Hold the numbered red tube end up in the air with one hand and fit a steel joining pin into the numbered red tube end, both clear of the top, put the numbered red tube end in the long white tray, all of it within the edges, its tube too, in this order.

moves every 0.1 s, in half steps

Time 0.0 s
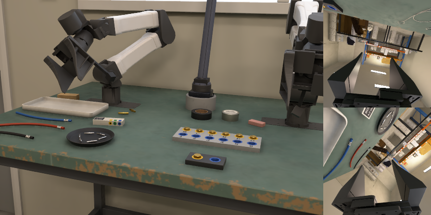C516 R439551484484542411573445460075 L576551417466535413594508466075

R500500500500500500460 L500500500500500500460
R496502492505502490460 L482500507502502500460
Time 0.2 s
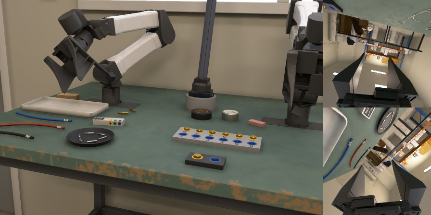C516 R439551484484543411573444460075 L576551417466535413594508466052

R491508481509508475460 L453500517504508498460
R488512471517512457500 L422500528506512496477
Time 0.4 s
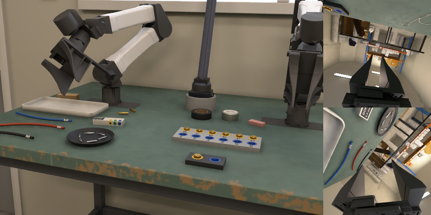C516 R438553482486548414565438455073 L570551419463537415593508463018

R486516465523516445500 L400498534506516494500
R488518463527518441461 L383498541508520494500
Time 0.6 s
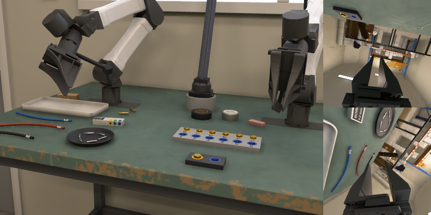C516 R436554478492558419549431446035 L559551423458540418590507457018

R490520465529520442500 L375500545508522492500
R492524469534522440500 L369500547508522492500
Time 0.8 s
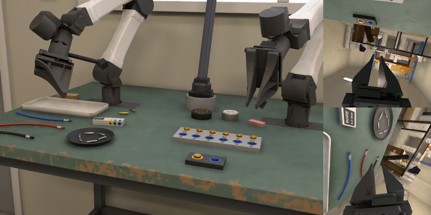C516 R435556475499567425530429436023 L547551428453544424586506450018

R492524473537522442500 L365498546508522492500
R493522476539524444500 L365498548509526490500
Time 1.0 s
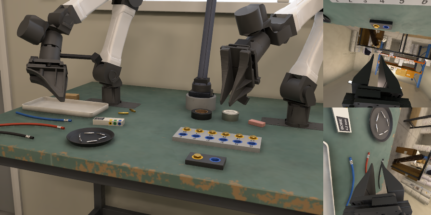C516 R434559472507575434511434426023 L533551433448547429582506443018

R495522478541524446500 L365502548509528490500
R497522482543526448500 L367510550509530488500
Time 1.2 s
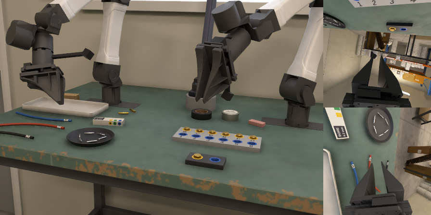C516 R434561470516581444493444417023 L520551437442551436576505435018

R499520484545526451500 L365516548509534486500
R501520490545524456500 L367520548511536485500
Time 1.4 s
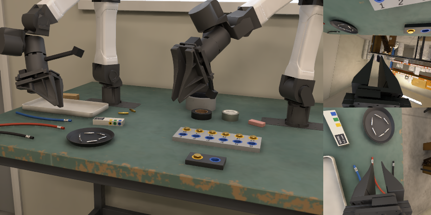C516 R433563468526585455477460411023 L507552442438555444568503427018

R500518492544522460500 L367524548511538483500
R500516496542520468500 L371528551509540482500
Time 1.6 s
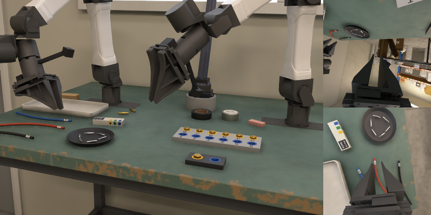C516 R433564468534587465466477409023 L493554447434560454559502419018

R500514498536516474500 L377532549509544480500
R500514498527512482500 L387534544509546478500
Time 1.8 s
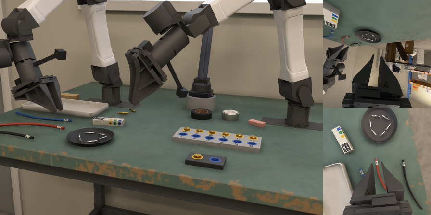C516 R433565468538588472461488409023 L484556450433564463549502413018

R498518498519508487500 L402538536507546478500
R500514500510504493500 L420540527505544478500
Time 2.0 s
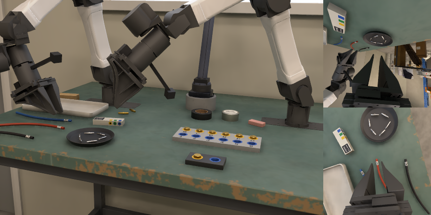C516 R433567467542588477457497410023 L471560454433570478532500405018

R500508500 L435540516505540478500
L449536509505534482500
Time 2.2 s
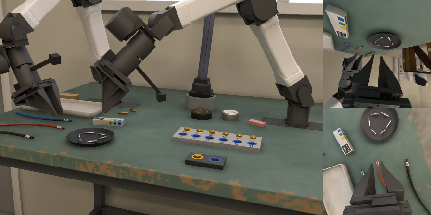C516 R433568467543588477457498410023 L465563455435575487519500402018

R500502498502500500500 L463534510503524488500
L480526505500514492500
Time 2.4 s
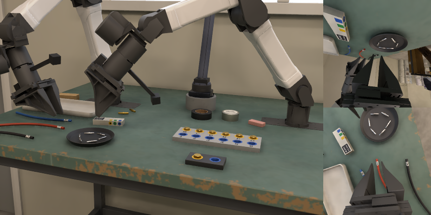C516 R433568467543588478457498410023 L462566456437577492512500401018

R500500500
L498506496
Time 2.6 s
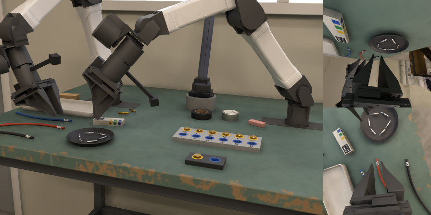C516 R433568467543588478457498410023 L461566456438578493511500401018

hold
hold
R502508500500500500500 L496512500504498498500
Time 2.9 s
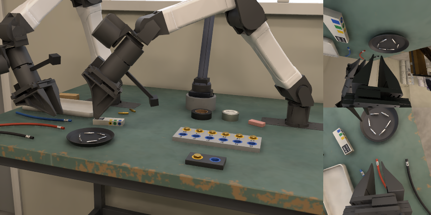C516 R433568467543588477457498410023 L461566456438578493511500401018

R506518502498498498500 L490522497506494496500
R508530504498498498500 L486534497506492496500
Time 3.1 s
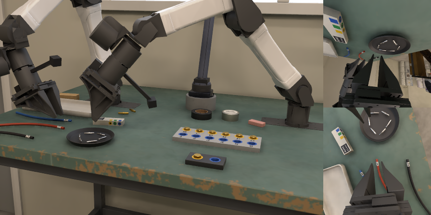C516 R434570468543587477457497410023 L460569455438578493514502401018

R510538505498498498500 L486540497504494496500
R508540502 L490544497
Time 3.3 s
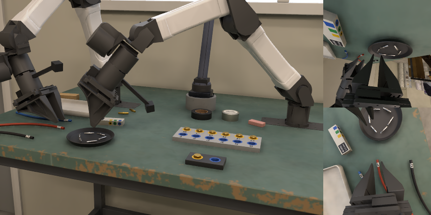C516 R434574468543587476458497410023 L459573456440579493515503401018

R506536500 L496544496502496498500
R502526500 L502534496
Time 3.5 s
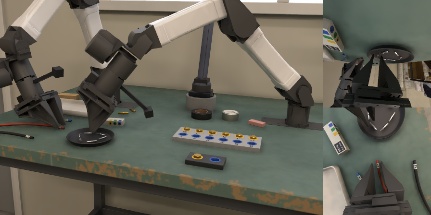C516 R434577468543587477458497409023 L459576456440580493516503401018

hold
hold
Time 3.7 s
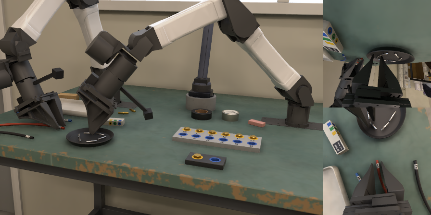C516 R434577468543587476458496409023 L458576456439579493516503401018

L506516498
hold
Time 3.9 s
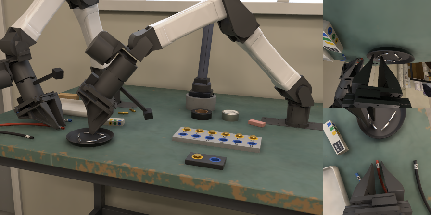C516 R434577468543587476458497409023 L458576456439579493516503401018

hold
hold
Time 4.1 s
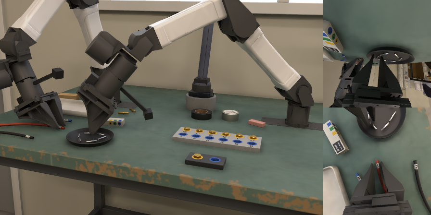C516 R434577468543587476458497409023 L458576456439579493516503401018

hold
R502506500
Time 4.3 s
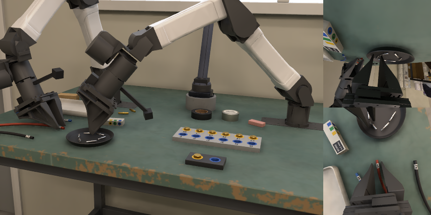C516 R434577468543587476458497410023 L458576456439579493516503401018

hold
hold
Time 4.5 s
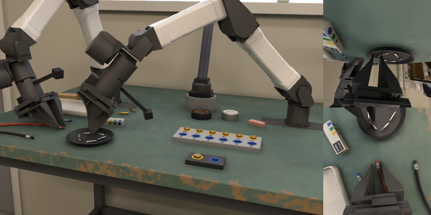C516 R434577468543587477458497410023 L458576456439579493516503401018

hold
hold
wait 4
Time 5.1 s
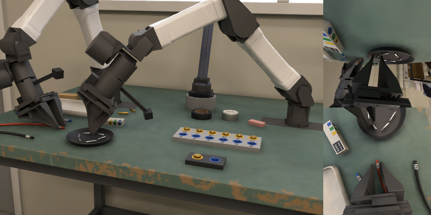C516 R434577468543587476458497409023 L458576456439579493516503401018

hold
hold
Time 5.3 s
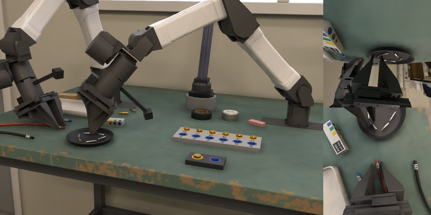C516 R434577468543587476458497409023 L458576456439579493516503401018

hold
hold
hold
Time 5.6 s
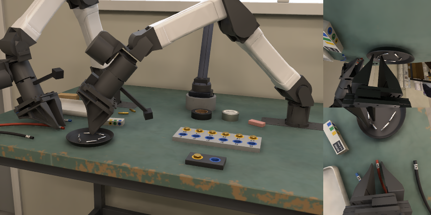C516 R434577468543587476458497409023 L458576456439579493516503401018

hold
hold
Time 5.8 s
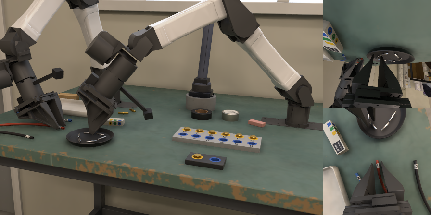C516 R434577468543587476458497409023 L458576456439579493516503401018

hold
hold
hold
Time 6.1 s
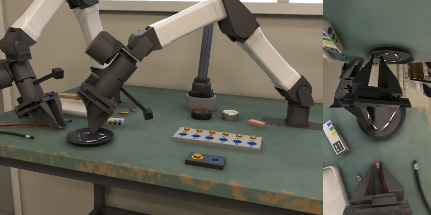C516 R434577468543587476458497409023 L458576456439579493516503401018

hold
hold
hold
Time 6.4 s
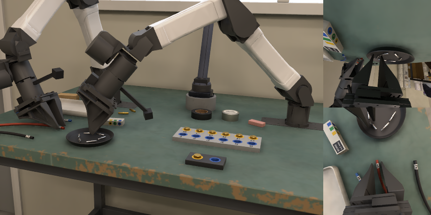C516 R434577468543587476458497409023 L458576456439579493516503401018

hold
hold
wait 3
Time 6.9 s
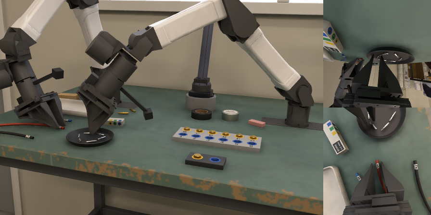C516 R434577468543587476458497409023 L458576456439579493516503401018

hold
hold
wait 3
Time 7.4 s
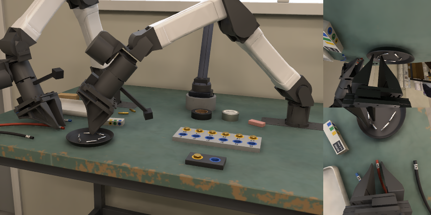C516 R434577468543587476458497409023 L458576456439579493516503401018

hold
hold
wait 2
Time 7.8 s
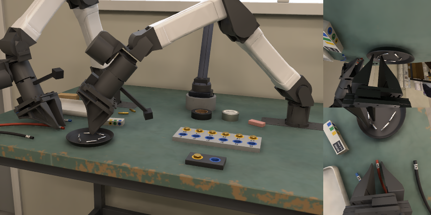C516 R434577468543587476458497409023 L458576456439579493516503401018

hold
hold
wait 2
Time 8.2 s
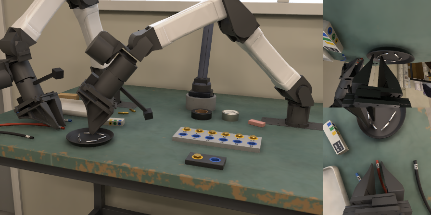C516 R434577468543587476458497409023 L458576456439579493516503401018

hold
hold
hold
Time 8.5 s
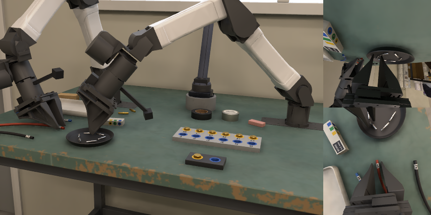C516 R434577468543587476458497409023 L458576456439579493516503401018

hold
hold
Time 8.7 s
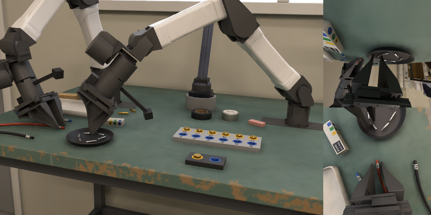C516 R434577468543587476458497409023 L458576456439579493516503401018

hold
hold
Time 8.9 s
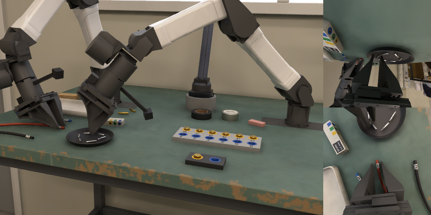C516 R434577468543587476458497409023 L458576456439579493516503401018

hold
hold
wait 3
